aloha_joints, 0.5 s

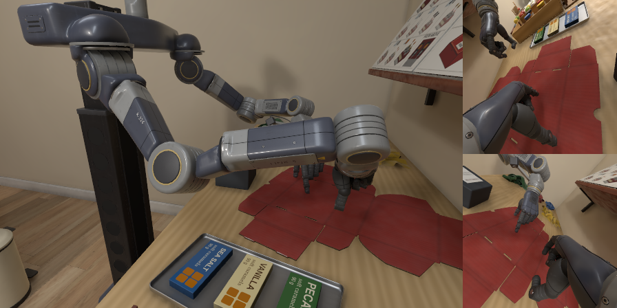R joints 24 61 -29 47 74 -93 -75, 612 -176 100, 4 20 -98, 17 96 21, 30, tips 16 16 107, 16 78 108, 6 44 74, -10 40 66, -22 39 60. L joints 29 57 -72 78 72 -66 -32, 529 29 31, 1 0 -100, -34 94 0, 65, tips 17 8 124, 15 -101 125, 6 -44 74, -10 -40 66, -21 -39 60. Torso joints 532. Base. Camera 525 -714 378, -27 90 -34, 96 28 -1
[0.505, 0.992, -1.250, 1.366, 1.252, -1.151, -0.554, 0.68, 0.017, 0.008, 0.124, 0.015, -0.101, 0.125, 0.006, -0.044, 0.074, -0.010, -0.040, 0.066, -0.021, -0.039, 0.060, 0.422, 1.071, -0.501, 0.817, 1.295, -1.631, -1.316, 0.32, 0.016, 0.016, 0.107, 0.016, 0.078, 0.108, 0.006, 0.044, 0.074, -0.010, 0.040, 0.066, -0.022, 0.039, 0.060, 0.532, 0.000, 0.000, 0.000]

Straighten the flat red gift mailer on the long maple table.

[0.499, 1.060, -1.193, 1.255, 1.319, -1.181, -0.621, 0.50, 0.015, -0.005, 0.122, 0.015, -0.091, 0.125, 0.006, -0.044, 0.075, -0.010, -0.041, 0.066, -0.021, -0.039, 0.060, 0.442, 0.950, -0.510, 1.043, 1.227, -1.549, -1.115, 0.32, 0.016, 0.015, 0.107, 0.016, 0.079, 0.108, 0.006, 0.044, 0.075, -0.010, 0.040, 0.066, -0.021, 0.039, 0.060, 0.532, 0.000, 0.000, 0.000]
